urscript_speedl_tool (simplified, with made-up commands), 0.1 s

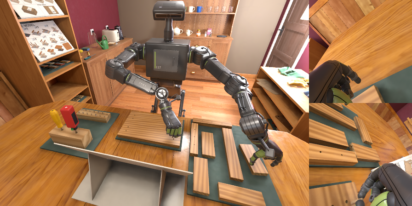R 91 567 541, -7 98 -18, 53 -12 -84, 0, tips 18 36 106, 19 53 108, 6 44 66, -10 41 60, -21 40 54. L 449 556 376, 0 100 1, -100 0 8, 45, tips 15 -5 124, 15 -88 126, 6 -43 75, -9 -40 66, -22 -39 60. Base. Camera 1397, 0 56 83, 100 0 0

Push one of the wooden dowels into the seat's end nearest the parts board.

right: speedl(in_tool([0.000, 0.000, 0.000, 0.00, 0.00, 0.00]), a=5)
right: rq_move(255)
right: set_thumb([0.000, 0.000, 0.000])
right: set_index([0.000, 0.000, 0.000])
right: set_middle([0.000, 0.000, 0.000])
right: set_ring([0.000, 0.000, 0.000])
right: set_little([0.000, 0.000, 0.000])
left: speedl(in_tool([0.000, 0.000, 0.000, 0.00, 0.00, 0.00]), a=5)
left: rq_move(135)
left: set_thumb([0.000, 0.000, 0.000])
left: set_index([0.000, 0.000, 0.000])
left: set_middle([0.000, 0.000, 0.000])
left: set_ring([0.000, 0.000, 0.000])
left: set_little([0.000, 0.000, 0.000])
set_base([0.000, 0.000, 0.00])
